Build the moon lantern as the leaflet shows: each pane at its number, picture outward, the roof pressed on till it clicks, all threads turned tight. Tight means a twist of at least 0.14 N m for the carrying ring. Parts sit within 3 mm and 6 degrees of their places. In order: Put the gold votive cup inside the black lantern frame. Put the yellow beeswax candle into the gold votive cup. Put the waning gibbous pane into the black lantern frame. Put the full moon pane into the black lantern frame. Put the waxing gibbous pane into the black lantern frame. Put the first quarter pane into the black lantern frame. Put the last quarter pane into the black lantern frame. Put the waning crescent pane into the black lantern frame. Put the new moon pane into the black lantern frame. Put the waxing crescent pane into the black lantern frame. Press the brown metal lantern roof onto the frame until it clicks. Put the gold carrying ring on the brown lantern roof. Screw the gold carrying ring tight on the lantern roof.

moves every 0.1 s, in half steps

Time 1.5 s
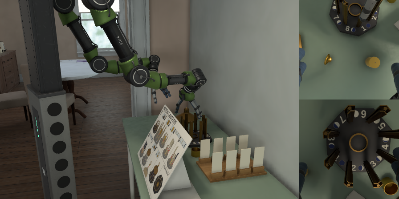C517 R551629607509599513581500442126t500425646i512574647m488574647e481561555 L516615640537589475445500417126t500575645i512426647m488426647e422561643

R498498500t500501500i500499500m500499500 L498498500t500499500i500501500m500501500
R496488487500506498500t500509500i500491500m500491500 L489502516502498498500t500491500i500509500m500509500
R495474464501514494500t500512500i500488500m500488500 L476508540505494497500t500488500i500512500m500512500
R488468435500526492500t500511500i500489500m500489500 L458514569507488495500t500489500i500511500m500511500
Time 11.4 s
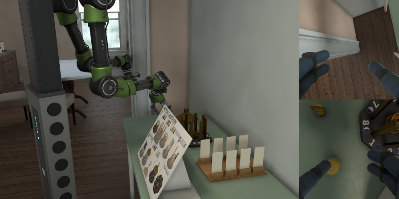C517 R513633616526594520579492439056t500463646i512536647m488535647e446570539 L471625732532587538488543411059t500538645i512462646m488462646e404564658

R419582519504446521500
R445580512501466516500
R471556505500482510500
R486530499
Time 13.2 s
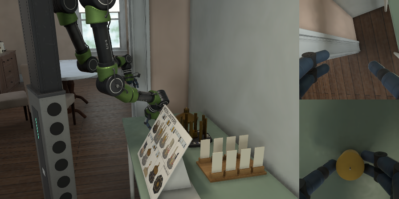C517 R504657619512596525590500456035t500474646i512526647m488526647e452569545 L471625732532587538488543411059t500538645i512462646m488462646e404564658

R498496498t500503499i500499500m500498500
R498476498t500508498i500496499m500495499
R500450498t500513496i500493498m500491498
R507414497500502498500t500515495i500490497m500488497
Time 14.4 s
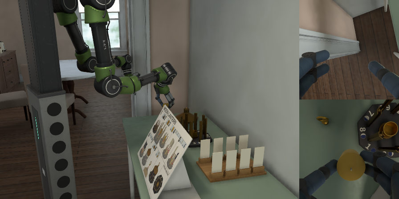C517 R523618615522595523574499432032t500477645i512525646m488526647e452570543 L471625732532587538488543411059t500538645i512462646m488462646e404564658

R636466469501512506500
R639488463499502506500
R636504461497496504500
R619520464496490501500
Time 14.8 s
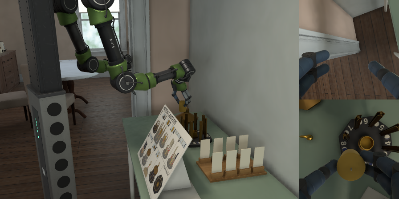C517 R546614610519596522571502430032t500477645i512525646m488526647e469566550 L472625732532587538488543411059t500538645i512462646m488462646e404564658

R593530469494490501500
R557524478
hold
R505502495498498498500
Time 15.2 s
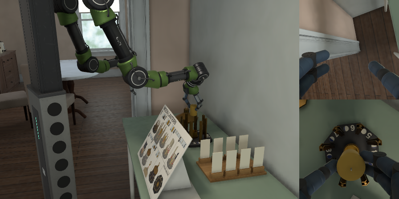C517 R558619606518596521574501433032t500477645i512525646m488526647e480562552 L472625732532587538488543411059t500538645i512462646m488462646e404564657

hold
R498498500
hold
R500510502498500500500
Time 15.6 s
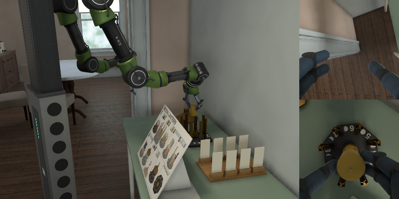C517 R558619606518596520575500433032t500477645i512525646m488526647e480562552 L471625732532587538488543411059t500538645i512462646m488462646e404564657

R497530504494500499500
R497556504
R495580503496500499500
R498594502
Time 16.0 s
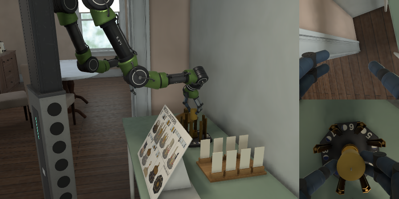C517 R558627607519597518575498433032t500477645i512525646m488526647e481562553 L472625732532587538488543411059t500538645i512462646m488462646e404564657

R498598500
R498584498
R496564497
R496546497
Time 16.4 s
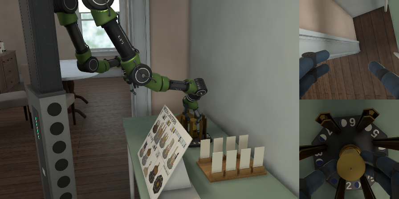C517 R558642607518597517575498433032t500477645i512525646m488526647e485560555 L472625732532587538488543411059t500538645i512462646m488462646e404564657

R498538498
R498538498
R498542498
R498536498
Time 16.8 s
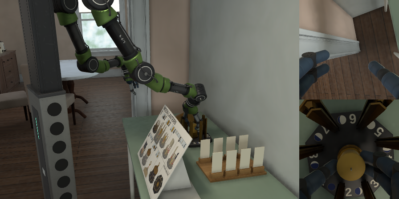C517 R558649607519597518574498433032t500477645i512525646m488526647e488558556 L471625732532587538488543411059t500538645i512462646m488462646e404564657

hold
hold
hold
R496500499
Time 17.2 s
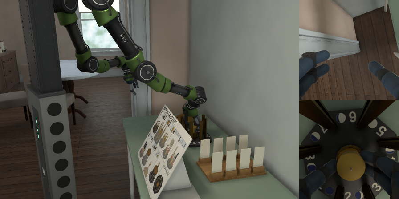C517 R559651607519597518574498433032t500477645i512525646m488526647e490557557 L472625732532587538488543411059t500538645i512462646m488462646e404564657

hold
Rt500510498i500492498m500490498
Rt500503499i500497499m500497499
R498498500t500499500i500501500m500501500
Rt500498500i500502500m500502500
R498494500t500497500i500503500m500503500
R498470498t500496500i500504500m500504500
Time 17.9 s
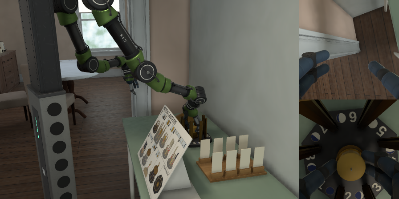C517 R559651607519597517574498433036t500474646i512527647m488528647e490557557 L472625732532587538488543411059t500538645i512462646m488462646e404564657

R496442497t500490500i500507500m500507500
R496416497t500490500i500505500m500504500
R496402497t500491500m500502500
R496394499
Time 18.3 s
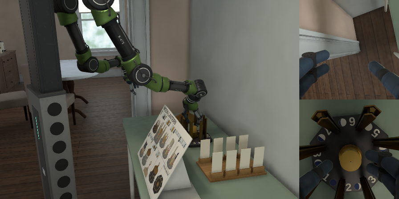C517 R558640607519597517574498433051t500465646i512533647m488533647e484560554 L472625732532587538488543411059t500538645i512462646m488462646e404564657

R499396494500502500500t500500499
R499416461500512500500t500502500
R502440425500524500500t500503500
R502468393498536500500
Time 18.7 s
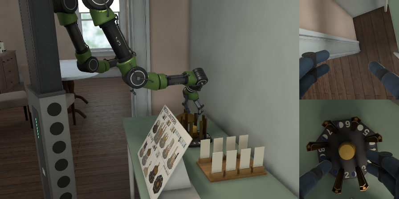C517 R559626602520597516571498429051t500465645i512533647m488533647e479563551 L472625732532587538488543411059t500538645i512462646m488462646e404564658

R504486374496542501500
R505498369493546507500
R507504369488546510500
R506506371483544515500
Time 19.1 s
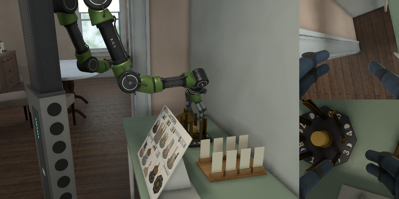C517 R560624581520598508551497414050t500466645i512533647m488533647e473566544 L471625732532587538488543411059t500538645i512462646m488462646e404564657

R508506371480542519500
R506506371480538519500
R506506371483532517500
R505508369485528515500
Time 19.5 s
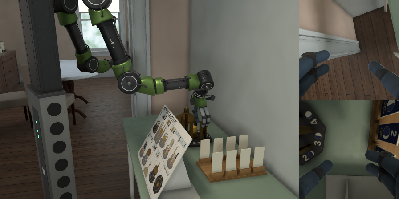C517 R561626560510599494531491405050t500466645i512533647m488533647e474565541 L472625732532587538488543411059t500538645i512462646m488462646e404564658

R502514372490522512500
R499520388494518509500
R499524410497512506500
R499518443497508504500
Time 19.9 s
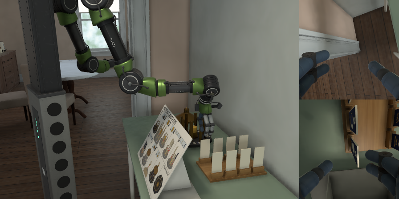C517 R562629540503599490521489403050t500466645i512533647m488533647e477564536 L472625732532587538488543411059t500538645i512462646m488462646e404564658

hold
hold
hold
hold
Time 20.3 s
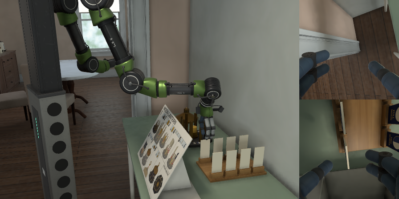C517 R562630537502599489519489403050t500466645i512533647m488533647e478564535 L472625732532587538488543411059t500538645i512462646m488462646e404564658

R496512499t500505500i500495500m500495500
R496528499
R496540499t500505500i500495500m500495500
R498538500t500505500i500495500m500495500
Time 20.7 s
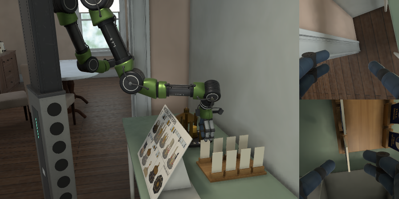C517 R561634537502599489519488403042t500470645i512529647m488529647e478564535 L472625732532587538488543411059t500538645i512462646m488462646e404564658

R498526500t500505500i500495500m500495500
Rt500505500i500495500m500495500
Rt500505500i500495500m500495500
Rt500505500i500495500m500495500
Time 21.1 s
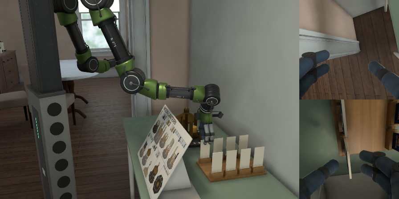C517 R561637537502599489519488403030t500476645i512523647m488524647e479564535 L472625732532587538488543411059t500538645i512462646m488462646e404564658

Rt500505500i500495500m500495500
Rt500505500i500495500m500495500
Rt500505500i500495500m500495500
Rt500505500i500495500m500495500
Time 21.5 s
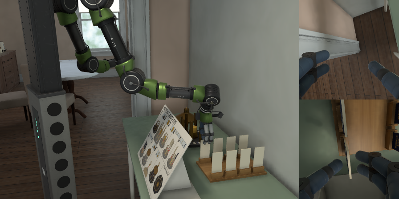C517 R561637537502599489519488403019t500482645i512517647m488518647e479564535 L472625732532587538488543411059t500538645i512462646m488462646e404564658

Rt500505500i500495500m500494500
Rt500505500i500495500m500494500
Rt500505500i500495500m500494500
Rt500505500i500495500m500494500
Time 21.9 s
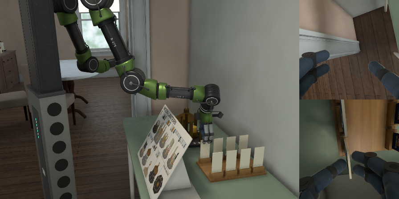C517 R561637537502599489519488403007t500488645i512512647m488511647e479564535 L472625732532587538488543411059t500538645i512462646m488462646e404564658

Rt500505500i500495500m500494500
Rt500505500i500495500m500494500
Rt500501499i500499499m500498499
Rt500506497i500496498m500495497
Rt500511494i500492496m500491495
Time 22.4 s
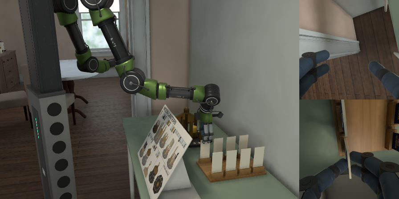C517 R561637537502599489519488403000t500491646i512508647m488508647e479564535 L472625732532587538488543411059t500538645i512462646m488462646e404564658

R498494500t500515492i500489495m500488494
R498474500t500514493
R498450500
R496428499
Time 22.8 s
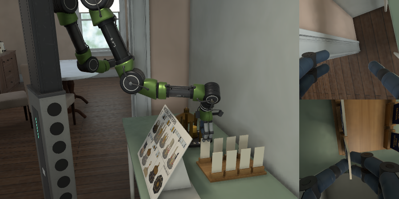C517 R561634537502599489519488403000t500492644i512508646m488507646e478564535 L472625732532587538488543411059t500538645i512462646m488462646e404564658

R497418506502500500500
R500412533508502500500
R502412565516504501500
R502414594524510501500
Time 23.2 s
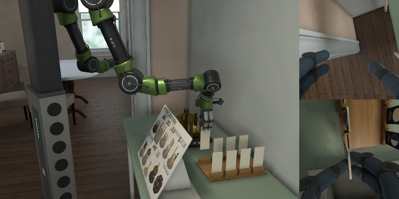C517 R562620541503600492519492402000t500492644i512508646m488507646e477564536 L472625732532587538488543411059t500538645i512462646m488462646e404564658

R502418608528518501500
R500422616529530499500
R502426620527540499500
R505432625520552500500
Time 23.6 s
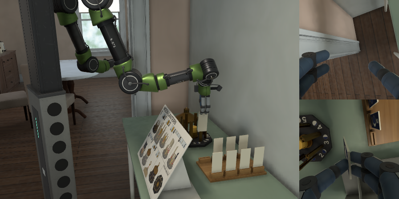C517 R562607560503600507504507400000t500492644i512508646m488507646e476565539 L472625732532587538488543411059t500538645i512462646m488462646e404564658

R510442630514560501500
R515454635506564503500
R518466640499564504500
R522478643491560506500
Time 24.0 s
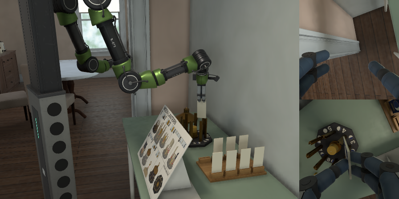C517 R564600579504599510474511404000t500492644i512508646m488507646e474565544 L471625732532587538488543411059t500538645i512462646m488462646e404564658

R523488645486556510500
R523498645481550513500
R522506643479544514500
R515518623479534512500
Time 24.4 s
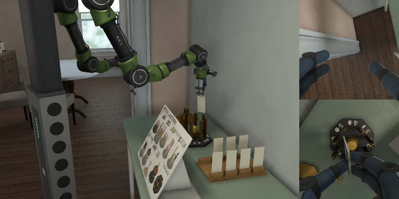C517 R569599606498600499442498418000t500492644i512508646m488507646e483560556 L472625732532587538488543411059t500538645i512462646m488462646e404564658

R510524600482526509500
R505520560489516506500
R501510529
hold
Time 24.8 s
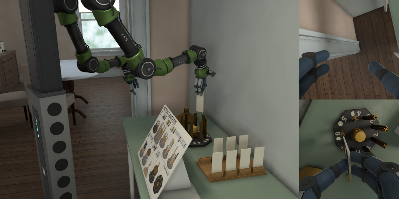C517 R570602619492599491434488426000t500492644i512508646m488507646e489555566 L472625732532587538488543411059t500538645i512462646m488462646e404564657

hold
hold
hold
hold
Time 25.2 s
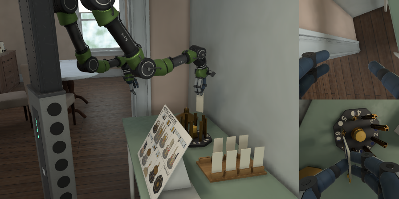C517 R570602619493599491433488426000t500492644i512508646m488507646e489555566 L471625732532587538488543411059t500538645i512462646m488462646e404564657

R500510498500496500500
R500522498500492502500
R501530496
R501530496
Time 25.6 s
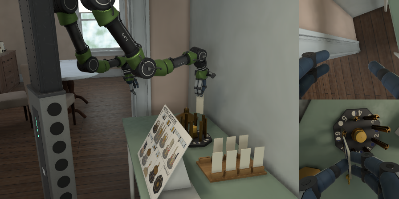C517 R570605619492599491436488424000t500492644i512508646m488507646e489555566 L471625732532587538488543411059t500538645i512462646m488462646e404564657

R498520498
R498510498
hold
hold
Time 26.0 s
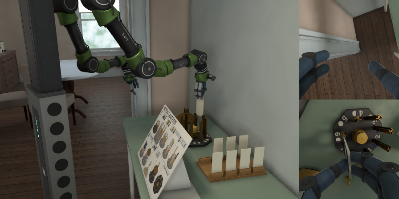C517 R570608619492599491436488424000t500492644i512508646m488507646e489555566 L472625732532587538488543411059t500538645i512462646m488462646e404564657

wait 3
R498498498
hold
hold
R498526498
R498556498t500512495i500489495
R496584497
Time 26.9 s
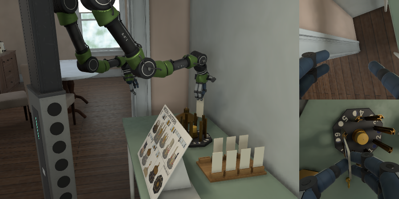C517 R570612619492599491436488424000t500492644i512508646m488507646e489555566 L471625732532587538488543411059t500538645i512462646m488462646e404564657

R498596498
R498600498
R498594498
R498576498500500498500
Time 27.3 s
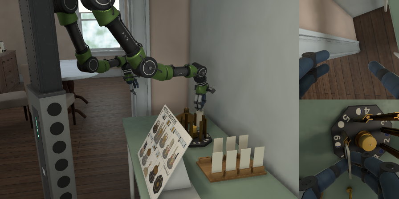C517 R570628619491599490436487424000t500492645i512507646m488507646e491553567 L472625732532587538488543411059t500538645i512462646m488462646e404564657

R496556497
R496532497
R498514498
hold
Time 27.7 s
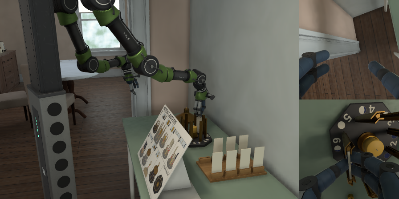C517 R570636619492599490436487424000t500492645i512508646m488507646e492552568 L472625732532587538488543411059t500538645i512462646m488462646e404564657

hold
R498500498
hold
Rt500506498i500494498m500494498
R498498498t500499500i500499500m500499500
Rt500498500i500502500m500502500
R498498498t500497500i500503500m500503500
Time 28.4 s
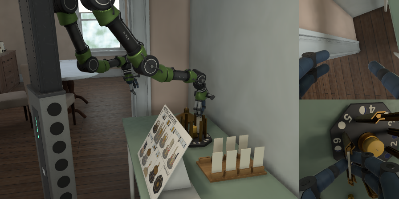C517 R570635619492599490436488424001t500490645i512509647m488508647e492552568 L471625732532587538488543411059t500538645i512462646m488462646e404564657

R498478498t500497500i500504500m500504500
R498446498t500492500i500508500m500508500
R487430481500486500500t500490500i500509500m500510500
R469438449500462502500
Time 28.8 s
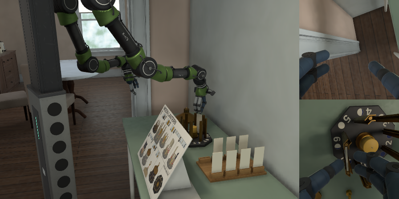C517 R570628618493599490439488422018t500482645i512517646m488516647e490554566 L472625732532587538488543411059t500538645i512462646m488462646e404564657

R451462415497436506500
R443482395495418507500i500502500
R440496387494408511500
R439502384493402513500i500501500
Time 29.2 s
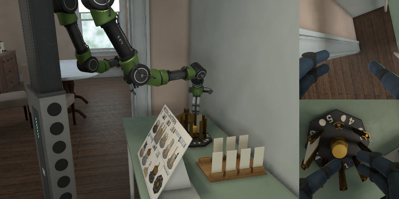C517 R561625601495599484480483403023t500479645i512519646m488520647e482560557 L471625732532587538488543411059t500538645i512462646m488462646e404564657

R439504384498400512500
R437502382504402509500
R437500390510412502500
R443498406513428496500
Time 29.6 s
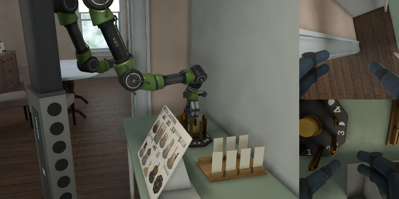C517 R551625582501599485532485406024t500479645i512520647m488520647e475565549 L472625732532587538488543411059t500538645i512462646m488462646e404564658

R454498430514450492500
R473498460509472496500
R487500483
hold
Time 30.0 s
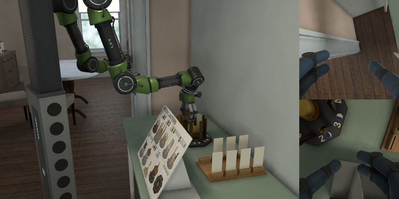C517 R547625576506599491547489413024t500479645i512520647m488520647e468567545 L471625732532587538488543411059t500538645i512462646m488462646e404564658

hold
hold
B501499499
B505494493
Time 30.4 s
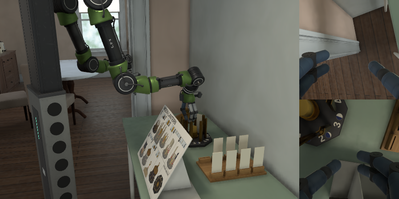C517 R547625575506599490547489412024t500479645i512520647m488520647e468567545 L472625732533587538488543411059t500538645i512462646m488462646e404564658

B512483482
B520471469
B526461458
B531454451
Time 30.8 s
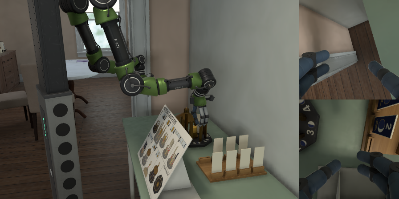C517 R561625554505599490538489408024t500479645i512520647m488520647e479567534 L502625718536587534479543412059t500538645i512462646m488462646e424564652

B533450447
B533450447
B530455451
B526462459
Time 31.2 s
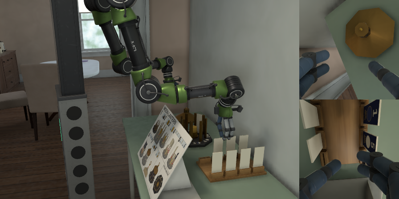C517 R580626519502599490524489403024t500479645i512520647m488520647e494567512 L547625689540587529466543417059t500538645i512462646m488462646e458564637

B519472469
B512483481
hold
hold
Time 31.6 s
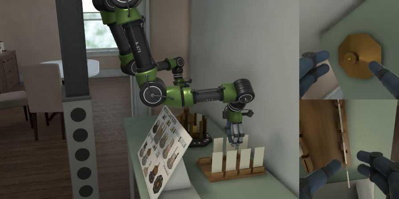C517 R584625508502599490519489402024t500479645i512520647m488520647e499567502 L558625679542587527462543418059t500539645i512462646m488462646e471564629

hold
hold
hold
hold
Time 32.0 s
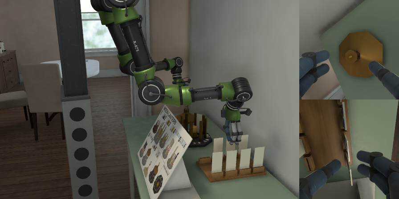C517 R583625509503599489519489403024t500479645i512520647m488520647e499567502 L558625681542587526462543418059t500539645i512462646m488462646e471564629

hold
hold
hold
hold
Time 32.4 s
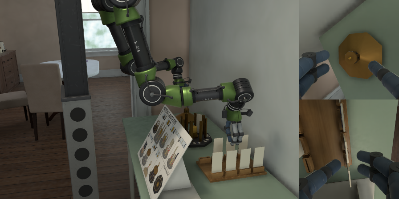C517 R584625508502599489519489402024t500479645i512520647m488520647e499567502 L558625680542587526462543418059t500539645i512462646m488462646e471564629

hold
hold
hold
R500524498t500504500i500495500m500495500
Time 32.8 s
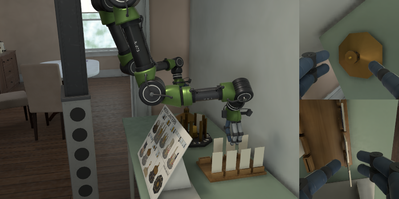C517 R584625509502599489519489402024t500479645i512520647m488520647e499567502 L558625680542587526462543418059t500539645i512462646m488462646e471564629

R502548496
R500568496t500504500i500495500m500495500
R500568498t500504500i500495500m500495500
R498548498t500504500i500495500m500495500
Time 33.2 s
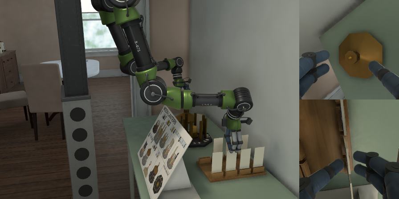C517 R584636508502599489519489402013t500484645i512514647m488514647e500567502 L558625680542587526462543418059t500539645i512462646m488462646e471564629

Rt500504500i500495500m500495500
Rt500504500i500495500m500494500
Rt500504500i500495500m500494500
R498500500t500504500i500495500m500494500
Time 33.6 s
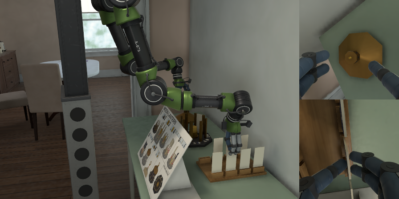C517 R584637508502599489519489402002t500489645i512508647m488508647e501566502 L558625680542587526462543418059t500539645i512462646m488462646e471564629

Rt500504500i500495500
Rt500502499i500498499m500497499
R500494500t500507496i500495497m500493496
R498476500t500512493i500491495m500489494
